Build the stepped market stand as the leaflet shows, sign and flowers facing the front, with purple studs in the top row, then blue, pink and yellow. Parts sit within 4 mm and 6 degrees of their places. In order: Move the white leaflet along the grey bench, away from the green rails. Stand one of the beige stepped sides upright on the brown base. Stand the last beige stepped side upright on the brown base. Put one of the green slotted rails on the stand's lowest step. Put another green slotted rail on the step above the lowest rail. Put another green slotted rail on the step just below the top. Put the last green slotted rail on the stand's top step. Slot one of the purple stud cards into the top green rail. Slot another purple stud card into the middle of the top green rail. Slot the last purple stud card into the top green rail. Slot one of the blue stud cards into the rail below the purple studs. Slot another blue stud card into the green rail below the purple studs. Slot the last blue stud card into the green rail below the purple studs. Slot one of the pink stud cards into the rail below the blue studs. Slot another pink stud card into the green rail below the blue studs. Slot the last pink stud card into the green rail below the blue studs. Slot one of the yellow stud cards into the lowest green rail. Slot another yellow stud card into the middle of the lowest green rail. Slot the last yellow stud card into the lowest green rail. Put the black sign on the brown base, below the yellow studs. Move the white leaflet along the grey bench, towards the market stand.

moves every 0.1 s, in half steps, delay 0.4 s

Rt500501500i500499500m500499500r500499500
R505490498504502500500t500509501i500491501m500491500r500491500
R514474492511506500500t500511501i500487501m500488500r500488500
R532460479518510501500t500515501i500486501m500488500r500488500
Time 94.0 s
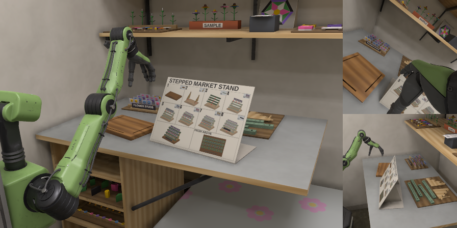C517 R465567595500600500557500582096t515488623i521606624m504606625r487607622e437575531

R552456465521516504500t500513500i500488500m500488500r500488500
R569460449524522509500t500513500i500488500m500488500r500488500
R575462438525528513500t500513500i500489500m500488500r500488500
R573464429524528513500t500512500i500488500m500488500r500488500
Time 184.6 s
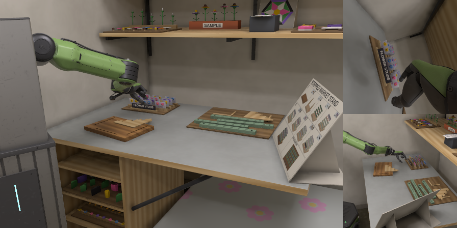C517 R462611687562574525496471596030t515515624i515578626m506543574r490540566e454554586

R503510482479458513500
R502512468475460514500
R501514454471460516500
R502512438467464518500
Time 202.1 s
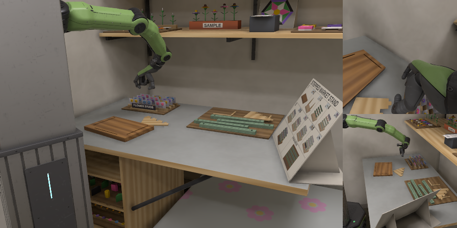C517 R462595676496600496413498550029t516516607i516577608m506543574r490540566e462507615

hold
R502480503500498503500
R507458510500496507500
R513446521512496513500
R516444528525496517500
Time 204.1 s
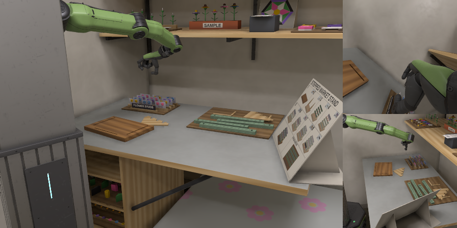C517 R466574683473594520413468537029t516516607i516577608m506543574r490540566e463511613

R500552500e500546497
R500550500e502546499
R500546500e500544500
R500546500e500544500
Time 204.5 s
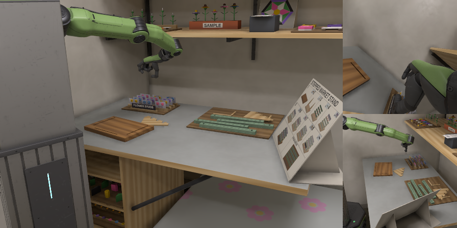C517 R466579683473594520413468537029t516516607i516577608m506543574r490540566e463517613

R500546500e500544500
R501544502e500544500
R501546502e500544500
R498544501e500544500
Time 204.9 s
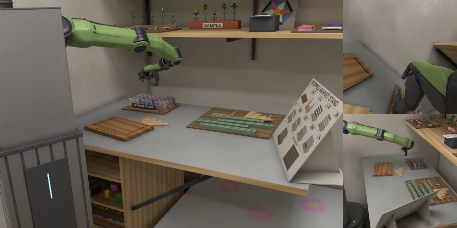C517 R466590682474594520413468537029t516516607i516577608m506543574r490540566e463527613

R500542500e500544500
R501544502e500544500
R501546502e500544500
R500546500e500544500
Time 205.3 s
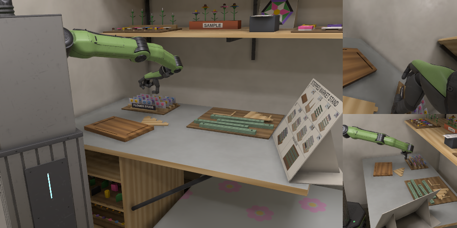C517 R466600683474594520413468537029t516516607i516577608m506543574r490540566e463537613

R500544500e500544500
R500544500e500544500
R500544500e500544500
R501538502e498542501
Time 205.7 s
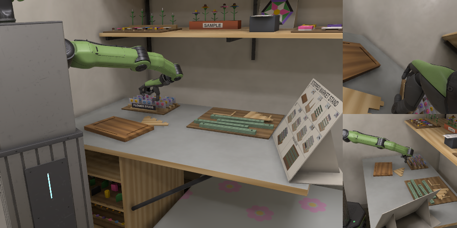C517 R466610683474594520413468537029t516516607i516577608m506543574r490540566e463547613

R501528502e498536504
R498518501e500522503
hold
R499500498
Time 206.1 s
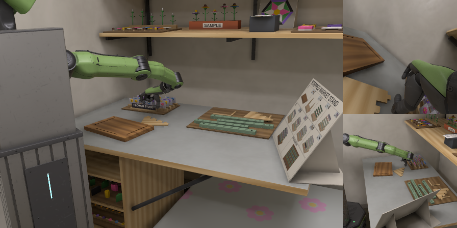C517 R466620682473594520413468537029t516516607i516577608m506543574r490540566e463557613

hold
hold
hold
R494500505495498494500
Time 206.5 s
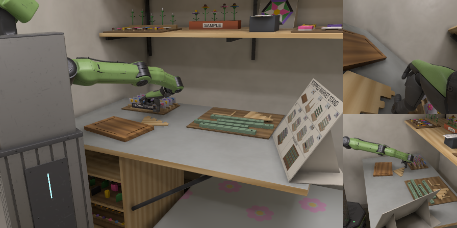C517 R466625683473594520413468537029t516516607i516577608m506543574r490540566e463562613

R489500508489494486500
R480500510485490479500
R479500508483486473500
R483498500484478472500
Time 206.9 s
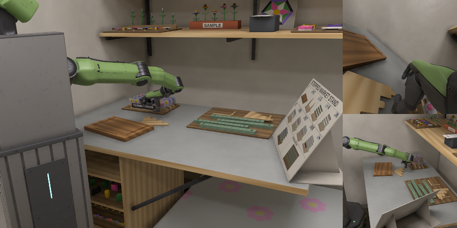C517 R466625683474595519413468537029t516516607i516577608m506543574r490540566e463562613

R488498491487470475500
R501504484495470484500
R513510483504476492500
R512516489506488495500
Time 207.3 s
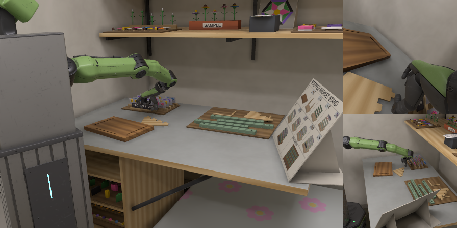C517 R462625684489599507406488531029t516516607i516577608m506543574r490540566e460555618

R505518494503496498500
R500512497
hold
R500500500500500500500
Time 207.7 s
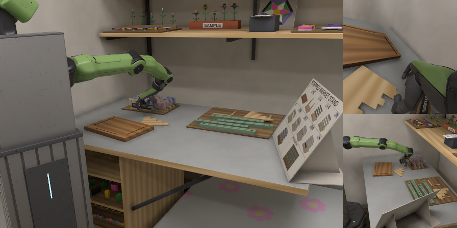C517 R464626681500600504401499513029t516516607i516577608m506543574r490540566e456551622

hold
R500498500
R500492500498500501500
R499484498496498501500
R500482497494498499500
R500482497494500499500
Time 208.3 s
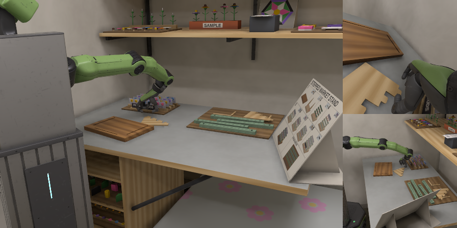C517 R464628680501600505401500512029t516516607i516577608m506543574r490540566e457552622

hold
R499496498498500501500
hold
hold
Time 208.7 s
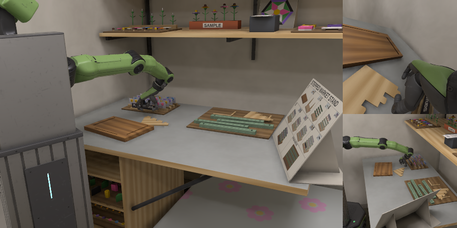C517 R464625680500600502401500511029t516516607i516577608m506543574r490540566e456551623

R500502500
R500510500e500512500
R500526500e498528501
R501540502e500540500
R501544502e500544500
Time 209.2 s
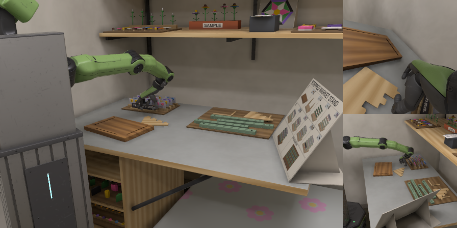C517 R464624680500600501401500511029t516516607i516577608m506543574r490540566e455551623

R500540500e498542501
R498526501e498528501
R498510501
hold
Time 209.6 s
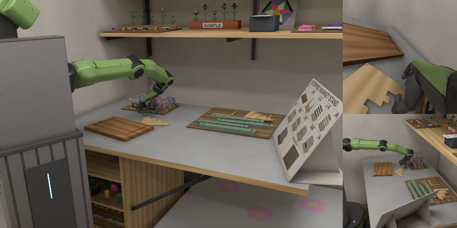C517 R464631680500600501401500511029t516516607i516577608m506543574r490540566e455556623

hold
hold
hold
Rt501505500i501495500
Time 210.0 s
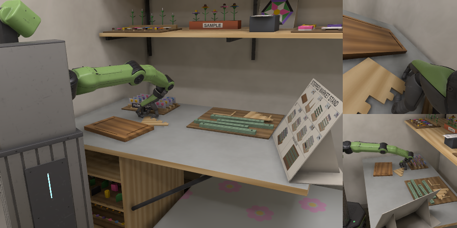C517 R464636680500600501401500511029t516516607i516577608m506543574r490540566e455563623

hold
Ri501495500
Rt500503500i500495500
Ri500495500
Ri500495500
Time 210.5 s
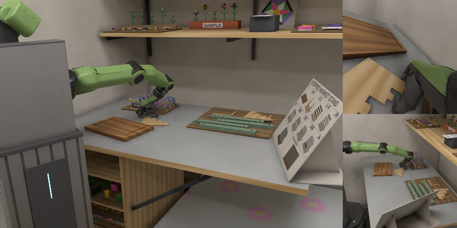C517 R464636680500600501401500511026t516518607i516575608m506543574r490540566e455563623

Rt500498500i500499500
Rt500500499i500498499m500500499r500500499
Rt500502499i500497499m500500497r500500497
hold
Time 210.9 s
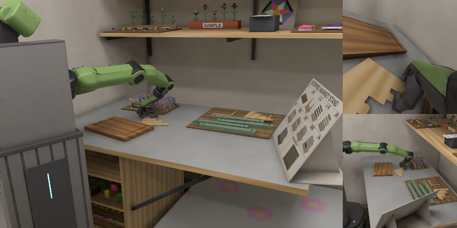C517 R464636680500600501401500511019t516522607i517570608m506543574r490540566e455563623

Rt500504499i501495499m500500497r500500497
Rm500500497r500500497
Rm500500497
R500500500m500500497r500500497
R500492500e500490500
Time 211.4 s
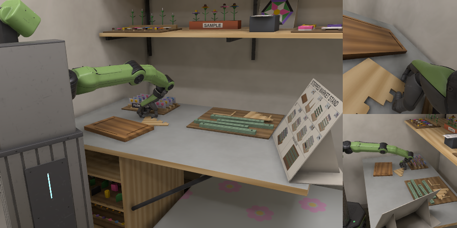C517 R464636680500600501401500511019t517522607i517569608m506543571r490540563e455563623

R500478500m500500497r500501498e500478500
R499464498e500466500
R499454498e498458501
R499448498m500501498r500501499e498454501
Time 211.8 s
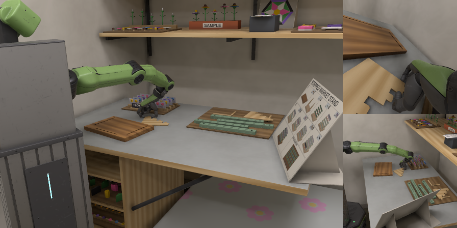C517 R464635680500600501401500511019t517523607i517569608m506543568r490540560e455563623

R499450498e498456501
R499454498e498456501
R499454498e498456501
R499452498e498456501
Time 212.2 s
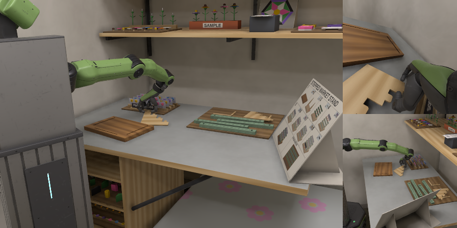C517 R464627680500600501401500511018t517523607i517569608m506543565r490541558e455556623

R499452498e498456501
R499456498e500456500
R499456498e500456500
R499454498e500456500
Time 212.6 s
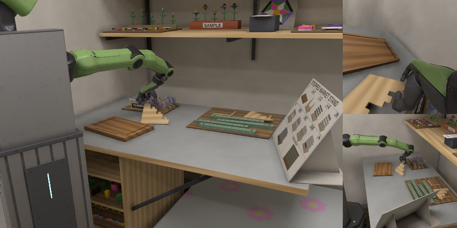C517 R464616680499600501401499511019t517523607i517569608m506544564r490542558e455546623

R499458498e500456500
R499468498e502460499
R499482498e502474499
hold
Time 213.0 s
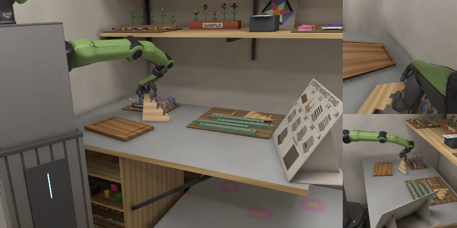C517 R464606680499600501401499511019t517523607i517569608m506544564r490542558e455536623

hold
hold
hold
hold
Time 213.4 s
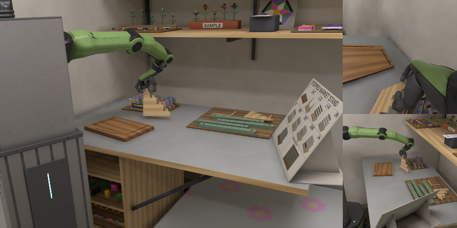C517 R464601680500600501401500511019t517523607i517569608m506544564r490542558e455528623

Rt500502499i501495498r499499501
hold
hold
Rr500499501
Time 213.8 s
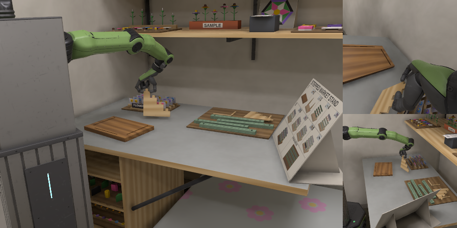C517 R464601680500600501401500511019t517523607i517569608m506544564r490542558e455528623

hold
hold
hold
hold
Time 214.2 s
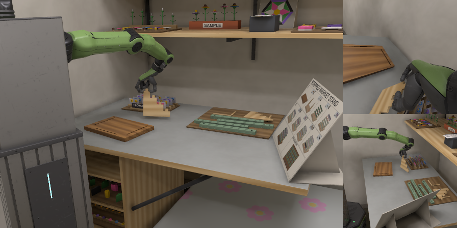C517 R464601680500600501401500511019t517523607i518569608m506544564r489541559e455528623

hold
R496498501
R488496501497500500500
R481494501494498499500
R478492501493498500500
R473490500491500502500
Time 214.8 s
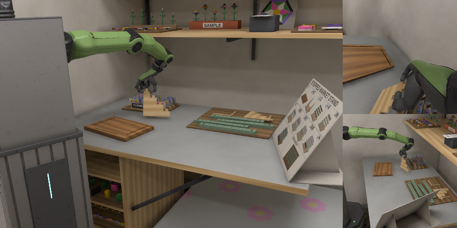C517 R464601680500600501401500511019t517523607i518569608m506544564r490540559e455528623

R467490502490500503500
R460490502488500501500
R455490503487500502500
R454490504487500502500
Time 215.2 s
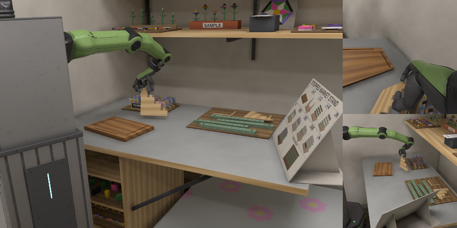C517 R460600680499600497401500510019t517523607i518569608m506544564r490540559e454526625

R454490504488502501500
R454490504488504501500
R452492503490504500500
R454494504490504500500
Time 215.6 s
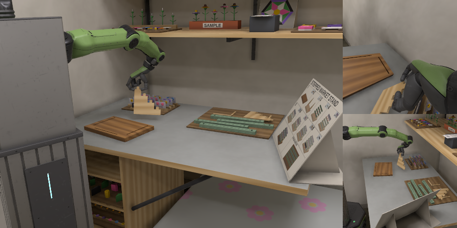C517 R451598681498599487401499511019t517523607i518569608m506544564r490540559e451524627

R455494506490506500500
R453496507493508500500
R453498507494510502500
R454498509496510501500
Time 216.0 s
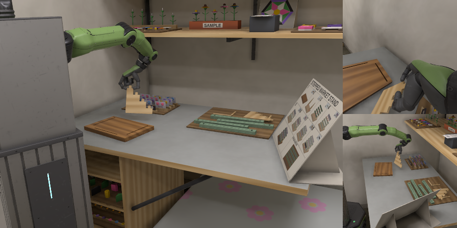C517 R441596681497598479401500513019t517523607i518569608m506544564r490540559e447521630

R456498510497510500500
R460498510498510501500
R466498508500510503500
R475498506500508503500
